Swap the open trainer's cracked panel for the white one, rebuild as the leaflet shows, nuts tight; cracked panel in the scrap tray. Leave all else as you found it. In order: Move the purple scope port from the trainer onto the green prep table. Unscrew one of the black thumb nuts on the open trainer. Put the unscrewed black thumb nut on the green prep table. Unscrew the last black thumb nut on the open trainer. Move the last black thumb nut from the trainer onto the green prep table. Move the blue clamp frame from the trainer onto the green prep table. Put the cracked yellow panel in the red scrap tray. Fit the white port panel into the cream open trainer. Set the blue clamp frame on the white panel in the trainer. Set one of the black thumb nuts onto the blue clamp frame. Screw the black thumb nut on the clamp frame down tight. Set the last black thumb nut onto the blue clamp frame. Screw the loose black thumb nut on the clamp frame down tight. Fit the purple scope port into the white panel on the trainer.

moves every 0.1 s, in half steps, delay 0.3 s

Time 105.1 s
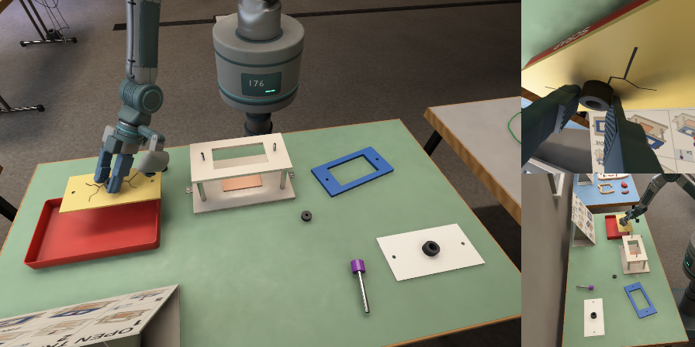C550 R405646358461573444583501444034e456516436

R479510466
R464520442500496500500
R458526432500496500500
R461542440
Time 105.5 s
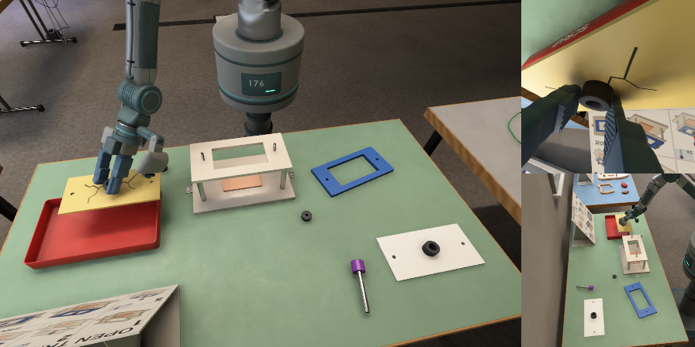C550 R403647355462573444583501444034e455519434

R474558460500498500500
R488564481
R497556495
R502542503498500501500
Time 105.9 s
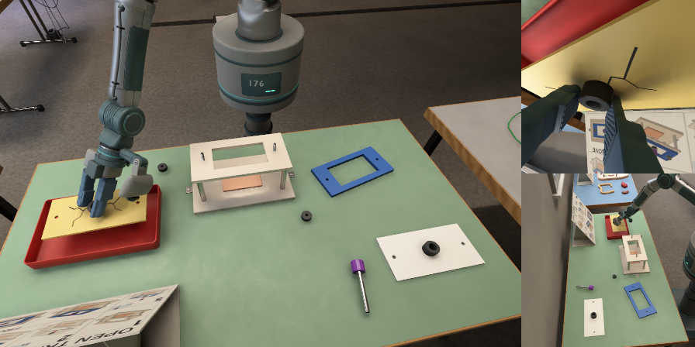C550 R395657343464574444584500446034e451533429

R502530503
R502514503
hold
hold
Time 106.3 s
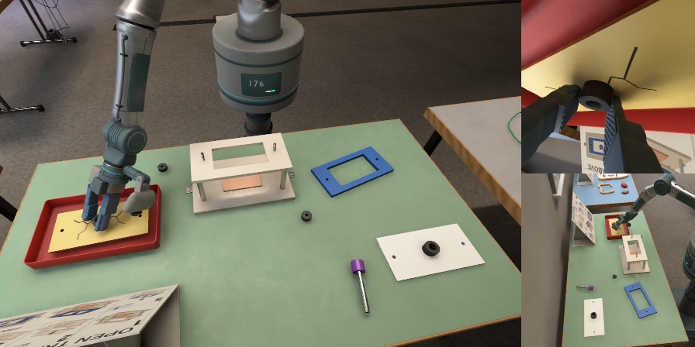C550 R394667342464574443584500446034e450542427

hold
hold
R501496502500500500520
hold
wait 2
